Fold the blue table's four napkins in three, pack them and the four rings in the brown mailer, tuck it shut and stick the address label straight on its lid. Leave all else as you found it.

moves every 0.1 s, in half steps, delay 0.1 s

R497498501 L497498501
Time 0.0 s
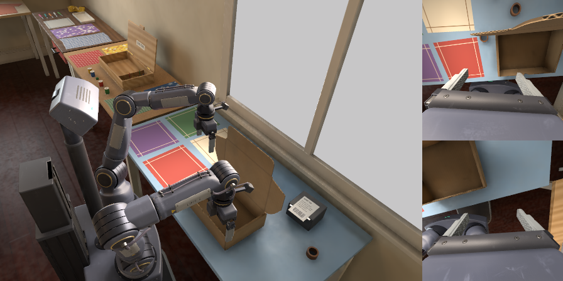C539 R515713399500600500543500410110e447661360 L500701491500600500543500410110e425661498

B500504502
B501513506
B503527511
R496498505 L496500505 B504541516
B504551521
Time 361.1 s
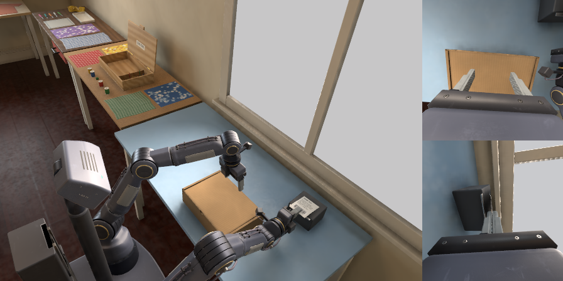C539 R598744442575514565510401509000e508689360 L531730462514599510558500419080e447688444

hold
hold
R498496499
R498494499
R498490499
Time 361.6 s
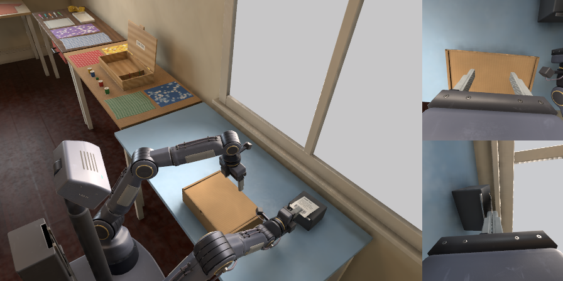C539 R598744442575514565510401509000e508689360 L531730462514599510558500419080e447688444

R497488501501500498500
R496486500
R496486498501500498500
R498486499503500499500
R498486499
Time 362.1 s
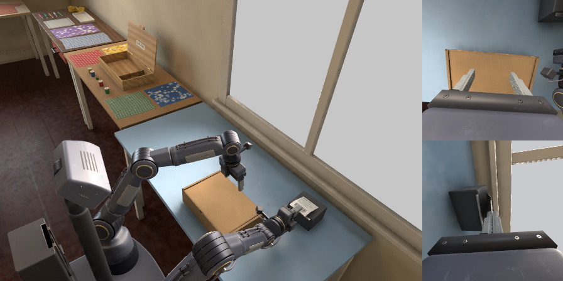C539 R597742442575513565509401508000e507689359 L531730462514599510558500419080e447688444

R498484499501500498500
R496484498502500496500
R496486498
R496488498
R494486498
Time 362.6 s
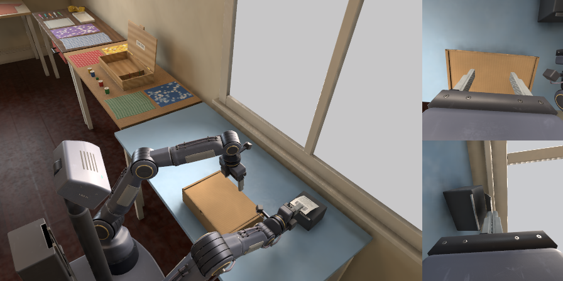C539 R597739442575510565508401507000e507688358 L531730462514599510558500419080e447688444

R493486497501500498500
R493488497
R492488499501502498500
R490488498
R490488498503502499500
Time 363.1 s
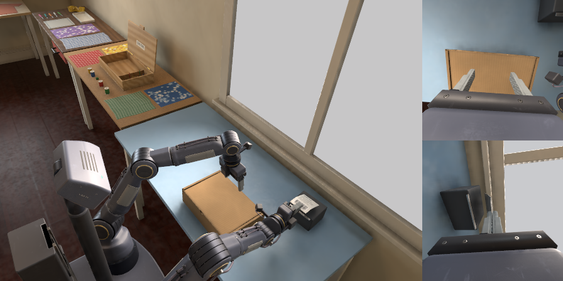C539 R596736441575509565507400506000e505687357 L531730462514599510558500419080e447688444

R492490494
R491490496501500498500
R489488495
R490488498501500498500
R490490498
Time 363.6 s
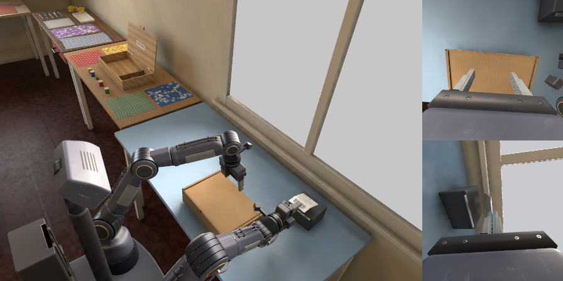C539 R594733440576508565506400505000e503686356 L531730462514599510558500419080e447688444

R491492496
R493492497500502500500
R494492498
hold
hold
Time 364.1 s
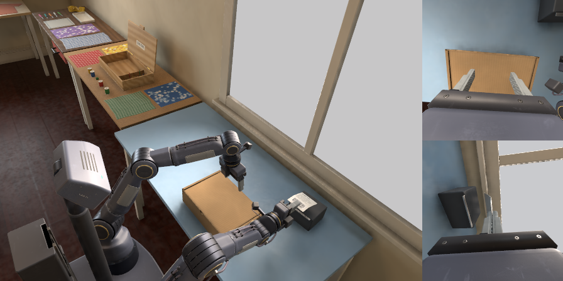C539 R593732440577508564506400505000e501685355 L531730462514599510558500419080e447688444

hold
R485498500 L496498498500500500495
R470496498 L496498498499500502500
R458494496500502500500 L494496498498498504500
R454494496 L493496497498498504500
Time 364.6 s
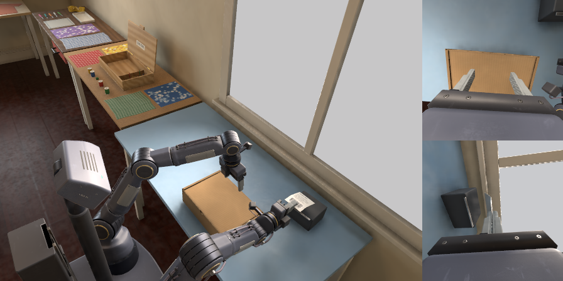C539 R589731439577508564506400505000e499684355 L531730462513599510558500419080e447688444

R447494497500502500500 L493494497497500503495
R441496497 L493492495497500503500
R436496497500502500500 L493494495497500503495
R434496496 L493496495498498504500
R431494499497502501500 L494496500498498504495
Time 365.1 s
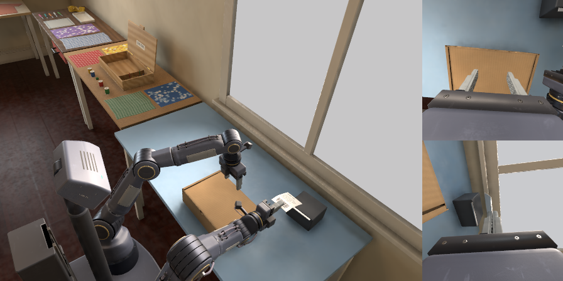C539 R573730438578508562506400505000e490680350 L530728461510599507559500419065e449689444

R434496498 L496496498
R433498500500502500500 L496498498497500501495
R435498501500502500500
R434498503500502500500 L497500501500500500495
R429498503500502500500
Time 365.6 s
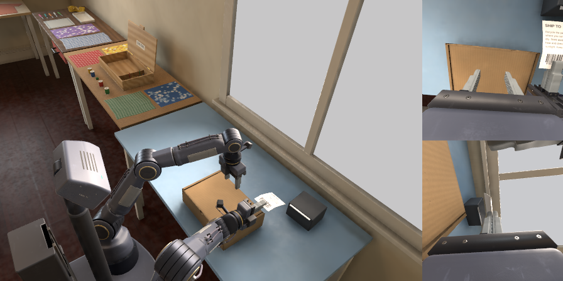C539 R558730438579509561507400505000e485678345 L529728461508599506560500420050e450690444

R428498502500502500500 L498498499500500500495
R422498504
R425500508500502500500 L498498499500500500495
R424500510
R426500512499502502500 L497498501501500498496
